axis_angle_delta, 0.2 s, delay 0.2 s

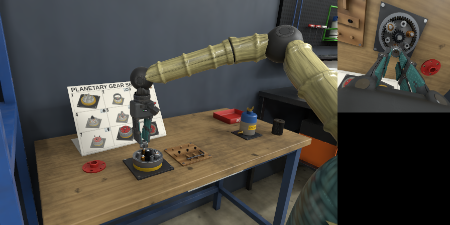R 796 -30 101, 1 1 -100, 8 100 1, 22. Base. Camera 66 376 473, 77 -56 -31, -58 -81 3

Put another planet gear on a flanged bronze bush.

position: -0.1 0.0 -0.5; rotation: -0.80 0.60 -0.03 0.7; gripper: 0.0
base: 0.0 0.0 0.0
